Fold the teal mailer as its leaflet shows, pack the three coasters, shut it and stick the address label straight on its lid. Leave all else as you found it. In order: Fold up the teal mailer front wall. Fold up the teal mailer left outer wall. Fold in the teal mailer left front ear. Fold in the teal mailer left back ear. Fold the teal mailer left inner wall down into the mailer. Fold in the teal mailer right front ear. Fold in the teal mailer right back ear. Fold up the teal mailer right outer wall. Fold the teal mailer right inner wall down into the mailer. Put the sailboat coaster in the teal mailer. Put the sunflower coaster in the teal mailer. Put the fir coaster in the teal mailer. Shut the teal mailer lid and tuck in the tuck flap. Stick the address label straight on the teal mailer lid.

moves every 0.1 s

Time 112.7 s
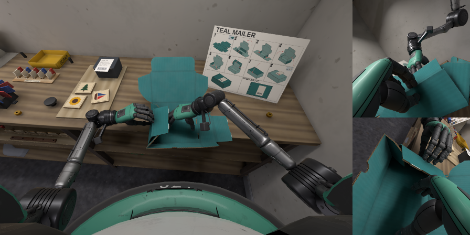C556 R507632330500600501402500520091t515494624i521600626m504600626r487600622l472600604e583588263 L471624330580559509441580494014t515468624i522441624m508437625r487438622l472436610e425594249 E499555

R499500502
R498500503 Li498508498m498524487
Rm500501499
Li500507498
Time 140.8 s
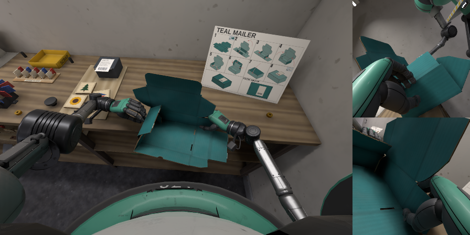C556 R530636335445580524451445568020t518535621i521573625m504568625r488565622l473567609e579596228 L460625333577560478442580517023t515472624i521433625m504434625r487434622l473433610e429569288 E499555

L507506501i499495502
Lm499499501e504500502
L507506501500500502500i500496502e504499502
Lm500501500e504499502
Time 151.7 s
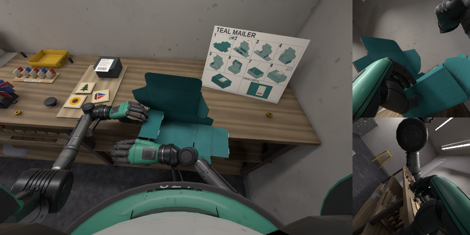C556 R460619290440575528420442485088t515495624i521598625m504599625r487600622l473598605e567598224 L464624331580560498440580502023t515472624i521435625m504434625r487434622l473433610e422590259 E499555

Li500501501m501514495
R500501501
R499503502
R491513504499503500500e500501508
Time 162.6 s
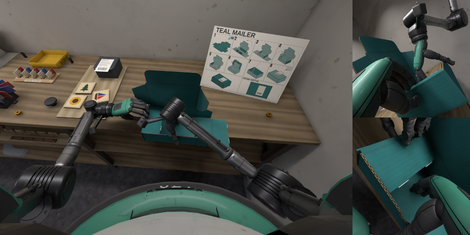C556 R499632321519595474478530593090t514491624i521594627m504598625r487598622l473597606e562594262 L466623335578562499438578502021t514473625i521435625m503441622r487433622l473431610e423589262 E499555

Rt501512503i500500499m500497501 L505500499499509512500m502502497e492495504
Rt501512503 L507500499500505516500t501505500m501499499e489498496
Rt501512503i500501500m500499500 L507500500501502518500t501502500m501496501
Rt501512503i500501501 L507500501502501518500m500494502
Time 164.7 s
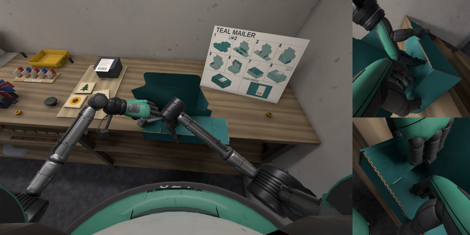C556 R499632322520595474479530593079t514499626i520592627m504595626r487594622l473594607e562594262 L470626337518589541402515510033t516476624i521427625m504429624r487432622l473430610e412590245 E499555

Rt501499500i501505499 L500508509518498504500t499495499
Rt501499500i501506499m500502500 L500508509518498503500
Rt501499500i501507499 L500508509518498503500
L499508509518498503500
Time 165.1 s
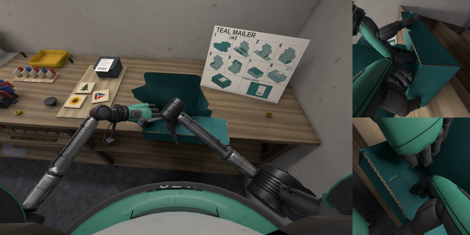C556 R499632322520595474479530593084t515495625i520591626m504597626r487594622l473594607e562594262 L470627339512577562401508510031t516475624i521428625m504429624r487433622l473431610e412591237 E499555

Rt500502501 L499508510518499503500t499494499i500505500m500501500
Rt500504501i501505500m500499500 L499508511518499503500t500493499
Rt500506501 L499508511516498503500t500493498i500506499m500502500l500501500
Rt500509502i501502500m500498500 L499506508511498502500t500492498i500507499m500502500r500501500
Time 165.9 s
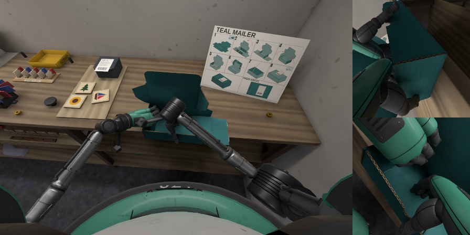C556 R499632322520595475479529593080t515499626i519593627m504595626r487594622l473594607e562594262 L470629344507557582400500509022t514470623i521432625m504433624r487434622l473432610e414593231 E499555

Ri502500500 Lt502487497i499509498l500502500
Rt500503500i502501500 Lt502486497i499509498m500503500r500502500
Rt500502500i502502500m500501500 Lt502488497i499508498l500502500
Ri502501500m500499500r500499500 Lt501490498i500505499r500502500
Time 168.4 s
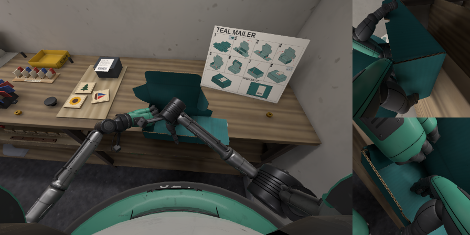C556 R499632322520595475480529593086t515497624i521596626m504598625r487599622l473598606e562594262 L469629344507557582400500509014t515467623i521436625m505439623r487439622l472437610e414593231 E499555

Rt499500500
Ri505516495
Ri505515495
Rt500499500
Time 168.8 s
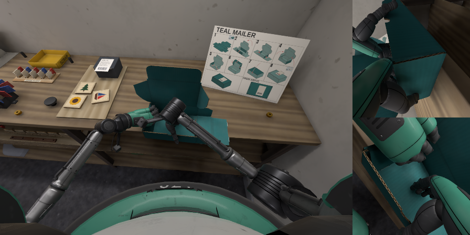C556 R499632322519595475479529593088t514496624i522600625m504598625r487599622l473598606e563594262 L469629344507557582400500509014t515467623i521436625m505439623r487439622l472437610e414593231 E499555

Ri504513495 Lt505473488m500505498
hold
Ri502510496
Ri502509497 Lt504476490i499515495
Lt502489496i500507498m500502499
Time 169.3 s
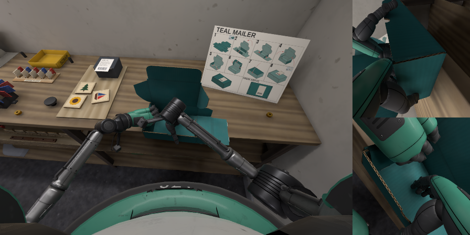C556 R499632322519595475479529593090t514495624i523602624m504598625r487599622l473598606e563594261 L469629344507557582400500509014t515466623i521436625m504439623r487439622l472437610e414593231 E499555

Rt501500500i501508498 L502502502t500501500i500499500m500499500
Ri501507498 Lt500501500r500499500l500499500
Li500498500m500498500r500498500l500498500
Ri500506499 Lt500500501m500498502r500501500l500502500
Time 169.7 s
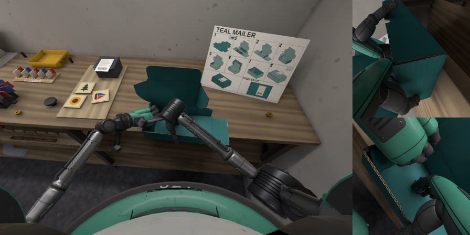C556 R499632322519595475479529593090t515495624i522602624m504598625r487599622l473598606e562594262 L470629344507557582400500509020t515470624i521434625m504438623r487438622l472436610e414593231 E499555

Ri500505499 Lt500501501m500501502r500505500l500506500
Ri500504499 Li500499500
Ri500504499 L500502502m500505500r500505500l500506500
Lt501495499i500501500m500501500r500498500l500497500
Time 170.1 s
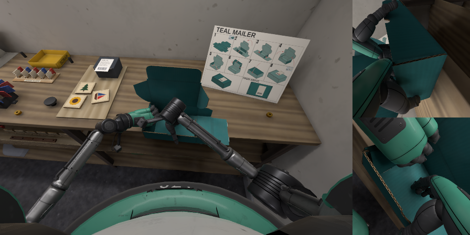C556 R499632322519595475479529593090t515495624i522601625m504598625r487599622l473598606e562594261 L470629344507557582400500509022t514472625i521432625m504439626r487443622l472443610e414593231 E499555

Ri500503499 Lt502482495i500508498m500503498
Ri500503499 Lt504471489i499515496m500506497
Ri500502499 Lt504467486i499517495m500509496
Lm500509496
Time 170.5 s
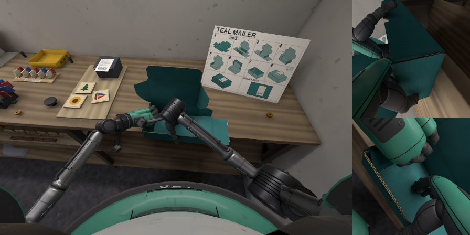C556 R499632322519595475479529593090t515495624i521601625m504598625r487599622l473598606e563594261 L470630344507557582400500509015t514467623i521435625m504439625r487440622l472438610e414593231 E499555

Rt500501500i500502500 Li500516495m500510496r500501500l500501500
hold
Ri500501500
hold
Rt499501501i500501500
hold
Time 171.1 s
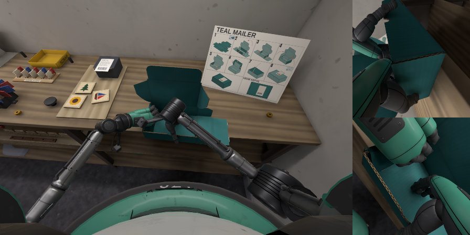C556 R499632322519595475478529593090t515494624i521600625m504598625r487599622l473598606e563594261 L469630344507557582400500509014t514467624i521436625m503440625r487441622l472439610e414593231 E499555

Ri500500499
Ri500500499
Ri500499500 Lt504473489i499514495m501508496
Ri500498501 Lt502487496i500506498m501504498
Rt500504501 Lt500501500i500499500m499500500
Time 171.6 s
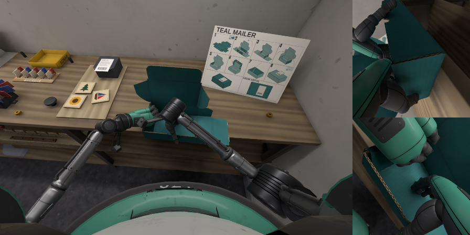C556 R499632322519595475479529593092t515493624i521601625m504598625r487599622l473598606e563594261 L469630344507557582400500509015t514468624i521435625m504439625r487441622l472439610e414593231 E499555

Ri500497501 Lm499499500r500499500l500499500
Rt500505500 Lt500501500i500498500m500498500r500498500l500498500
Lt500500499i500498500m500498500r500497500l500497500
Rt500504500i500496501 L501501502
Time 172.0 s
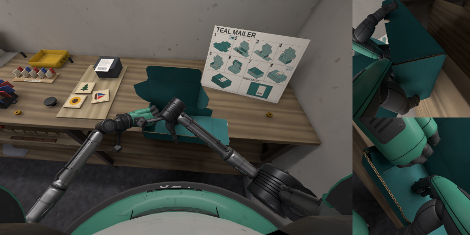C556 R499632322519595475478529593088t515496624i521600625m504598625r487599622l473598606e562594261 L470630344507557582400500509021t514471624i521432625m503437625r487439622l472437610e414593231 E499555

Lm500499500
hold
Ri500496501 Lt501499500i500499500m501500500r500499500l500498500
Lt501495500i500502500m501502500r500501500l501500500
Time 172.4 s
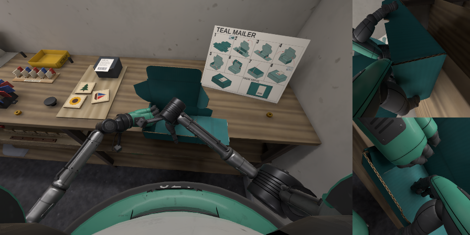C556 R499632322519595475479528593087t515497624i521600625m504598625r487599622l473598606e562594261 L470630344507557582400500509023t514472624i521431625m504437625r487438622l472435610e414593231 E499555

Rt500501501 Lt502490498i500504499m501503499
R500500501500500500500t500500501i500495501 Lt501488497i500506499r500501500
Lm500503499
Li500505499m500503499l500501500
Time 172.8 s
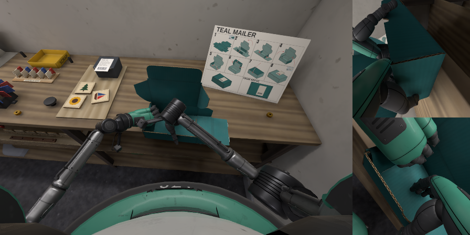C556 R499632321519595476478528594088t515494624i521595626m504598625r487599622l473598606e563594260 L470630344507557582400500509018t514468623i521433625m504438625r487439622l473436610e414593231 E499555

Ri500502499 Lm500504499
Rt500503500i500503499 Lt502491498r500501500
Lt502492498m500502499
Rt501503500 Lt502495499i500501500
R502503499498500499500i500501500 L501499499t502497500m500501500
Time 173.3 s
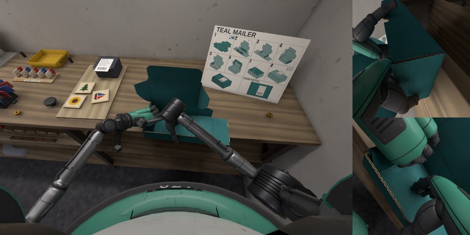C556 R499632321519595476478528593087t515496624i521597625m504598625r487599622l473598606e563594261 L470630344507557582400500509017t514468623i521434625m504438625r487440622l473437610e414593231 E499555

R504507498496500498500e502497506 L500499498500501499500m500502500
R504508497495500498500i500501500e503497506 Lt502486496i500506498m500505498
Ri500501500 Lt503474490i499512496m500507497
Lt504469486i499516495m500509496
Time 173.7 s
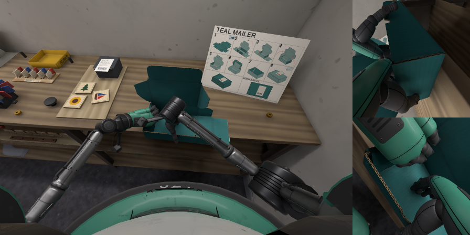C556 R499632322519595474478530593087t516496624i521599625m504598625r487599622l473598606e563593263 L470630344508557582400501510015t514467624i521435624m504439625r487440622l473437610e414593231 E499555

Rt499500500 L501500500t504471487i499514496
Lt504471487i500515496m501510496r500501500l500502500
hold
Rt499499500 Li500515495
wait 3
Lt502482494i499509498m500506498
Lt500497499i500502500m500501500
Lt500501500i500499500m500499500r500499500l500499500
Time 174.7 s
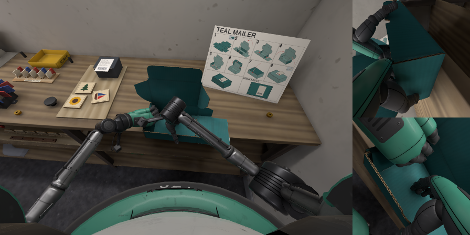C556 R499632322519595474478530593089t515495624i521599625m504598625r487599622l473598606e564593263 L470629344508557582400501510016t514468624i521435625m504439625r487441622l473439610e414592231 E499555

Lt500501500i500498500m500498500r500498500l500498500
Lt500500499r500497500l500497500
hold
hold
hold
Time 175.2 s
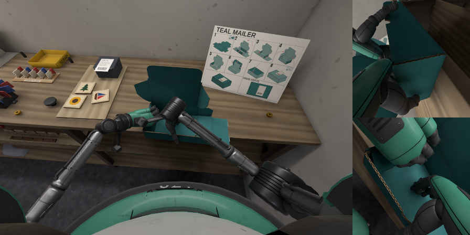C556 R499632322519595474478530593089t515495624i521599625m504598625r487599622l473598606e564593263 L470629344508557582400501510021t514470623i521432625m504437625r487438622l473436610e414593231 E499555

Lt501501501i500499500m500505500r500505500l500506500
Lt501502501
Lt501499500i500501500m500501500r500501500l500500499
Lt502485496i500508499m500503498
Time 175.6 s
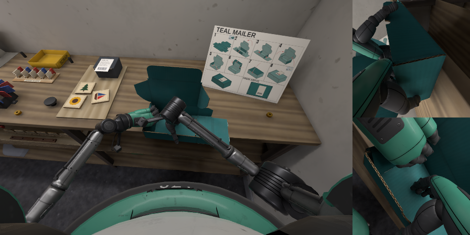C556 R499632322519595474478530593089t515495624i521599625m504598625r487599622l473598606e563593263 L470629344508557582400501510021t515471624i521432625m504438626r487441622l473440609e414593231 E499555

Ri499499501 Lt503473490i500514496m501506496l500497500
Lt504469487i500517495m501509496
Lt504472488m501509496
Rt501500500 Lt503472488i499516495m500511496r500502500l500502500
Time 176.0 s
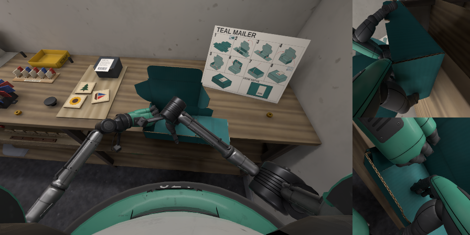C556 R499632322519595474478530593088t514495624i520598626m504598625r487599622l473598606e564593263 L470630344508557582400501510014t515466623i521435625m505439625r487440622l472438609e414592231 E499555

hold
Ri500500499
Lm501510496
hold
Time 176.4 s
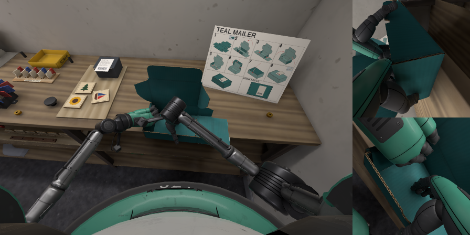C556 R499632322519595474478530593089t515495624i521599625m504598625r487599622l473598606e564593263 L470630344508557582400501510014t515467623i520436625m504440625r487442622l472440609e414592231 E499555

hold
L502504501
L502507501
L502508500
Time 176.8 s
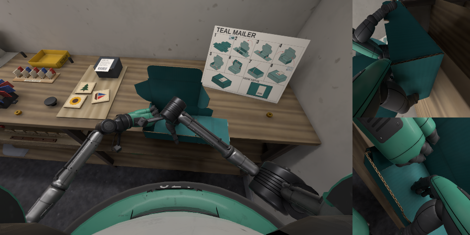C556 R499632322519595474478530593089t515495624i521600625m504598625r487599622l473598606e564593263 L470630344508557582400501509014t514467623i520436625m504440625r487442622l472440609e414593231 E499555

Ri500499501
hold
Ri501498501
hold
Lt505471488
L502506501
Ri500498500 L502503501
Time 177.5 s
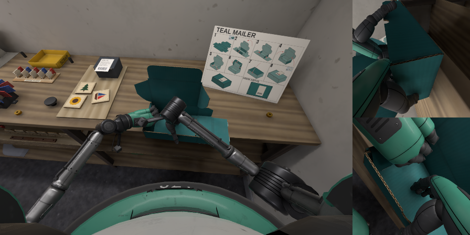C556 R499632322519595474478530593089t515495624i521599626m504598625r487599622l473598606e564593263 L470630344508556582400501509014t514467623i520436625m504440625r487442622l472440609e414593231 E499555

L502499501
L501498501499500497500
L501498501499500493500
L501498501498500491500
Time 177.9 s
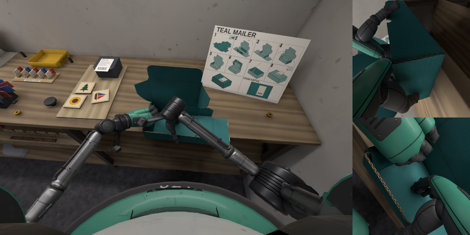C556 R499632322519595474478530593089t515495624i521598625m504598625r487599622l473598606e564593263 L470629343511557581401505509013t515466623i521437625m505440625r487442622l472440609e414592231 E499555

Rt499501500 L501497501498500491500
L501497501499500493500
Li500513495r500503498
hold
